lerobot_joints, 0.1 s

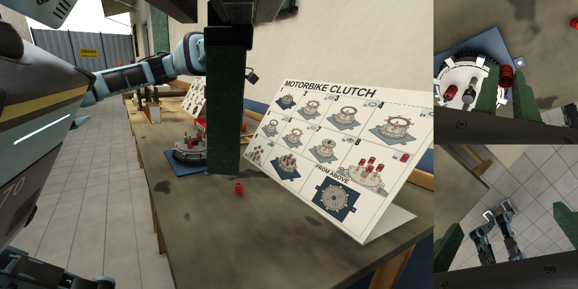R joints 160 65 -91 111 -61 114 -107, 398 -338 253, 0 0 -100, -35 -94 0, 110. L joints 134 33 -85 95 101 -101 38, 525 157 142, 0 0 -100, -42 -91 0, 17. Torso joints 336. Base. Camera 389 -398 307, 21 91 -36, 98 -22 1
{"right_j1.pos": 160.0, "right_j2.pos": 64.6, "right_j3.pos": -91.3, "right_j4.pos": 111.0, "right_j5.pos": -61.2, "right_j6.pos": 114.1, "right_j7.pos": -106.9, "right_grip.pos": 100, "left_j1.pos": 134.4, "left_j2.pos": 33.5, "left_j3.pos": -84.6, "left_j4.pos": 94.9, "left_j5.pos": 101.5, "left_j6.pos": -101.4, "left_j7.pos": 38.0, "left_grip.pos": 16, "t1.pos": 336.2, "forward.pos": 0.0, "left.pos": 0.0, "turn_left.pos": 0.0}

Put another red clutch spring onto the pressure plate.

{"right_j1.pos": 160.1, "right_j2.pos": 64.6, "right_j3.pos": -91.3, "right_j4.pos": 110.9, "right_j5.pos": -61.2, "right_j6.pos": 114.2, "right_j7.pos": -106.9, "right_grip.pos": 100, "left_j1.pos": 134.3, "left_j2.pos": 41.2, "left_j3.pos": -83.7, "left_j4.pos": 101.5, "left_j5.pos": 102.5, "left_j6.pos": -102.6, "left_j7.pos": 34.1, "left_grip.pos": 7, "t1.pos": 335.3, "forward.pos": 0.0, "left.pos": 0.0, "turn_left.pos": 0.0}
